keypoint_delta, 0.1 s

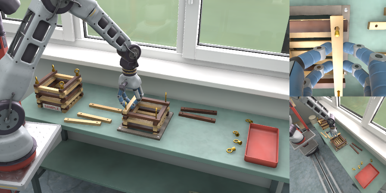R -63 767 1213, 0 100 1, -94 0 34, 13, tips 19 -15 146, 18 15 146, -18 15 146, -18 -15 146. Base. Camera 1584, 0 52 86, 100 0 0

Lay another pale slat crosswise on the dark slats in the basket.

R500501500505500499496500502t500499500i500500500m500500500r500500500 B500500500
